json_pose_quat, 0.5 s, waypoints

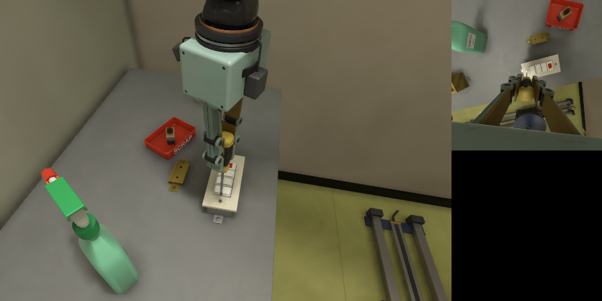R 951 -203 230, 0 0 -100, -38 -92 0, 31. Base. Camera 904 151 631, 7 -67 -74, -98 -17 5
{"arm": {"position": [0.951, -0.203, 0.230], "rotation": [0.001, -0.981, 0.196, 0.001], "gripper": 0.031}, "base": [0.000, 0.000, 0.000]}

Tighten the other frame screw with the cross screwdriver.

{"arm": {"position": [0.951, -0.202, 0.203], "rotation": [0.003, -0.974, 0.226, -0.002], "gripper": 0.000}}
